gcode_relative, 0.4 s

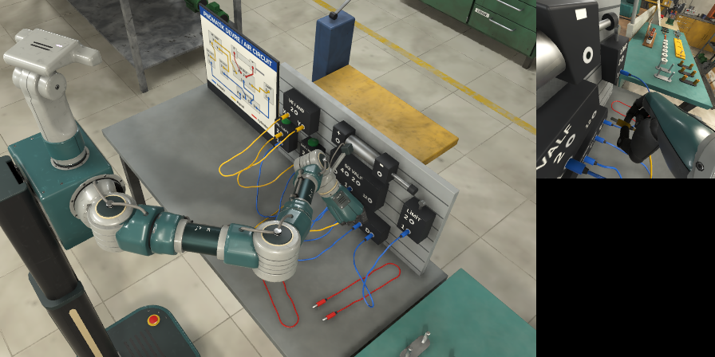R 642 -335 174, 41 7 -91, 1 -100 -8, 0, tips 18 36 106, 19 56 108, 7 46 62, -10 43 55, -22 42 50. Base. Camera -76 -871 1277, 41 53 -74, 79 -61 0

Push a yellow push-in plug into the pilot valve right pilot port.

G91 G1 X5.5 Y0.2 Z-1.9 A0.2 B0.2 C-0.2 S0.0
M100 (thumb) -0.9 -7.6 3.4
M100 (index) -1.0 6.0 4.1
M100 (middle) 0.0 0.0 0.4
M100 (little) 0.7 1.1 0.0
